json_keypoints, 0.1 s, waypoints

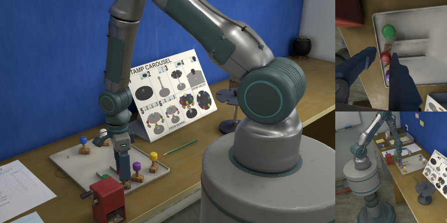R 450 175 64, -1 -1 -100, 96 -28 -1, 37. Base. Camera -465 636 755, 74 -52 -43, -58 -81 -1
{"arm": {"points": [451.0, 176.1, 184.3, 422.4, 183.2, 64.5, 477.5, 167.2, 64.1]}, "base": [0.0, 0.0, 0.000]}

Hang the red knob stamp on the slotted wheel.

{"arm": {"points": [451.0, 176.1, 184.3, 440.2, 178.0, 64.3, 459.7, 172.4, 64.2]}, "base": [0.6, 0.5, 0.000]}
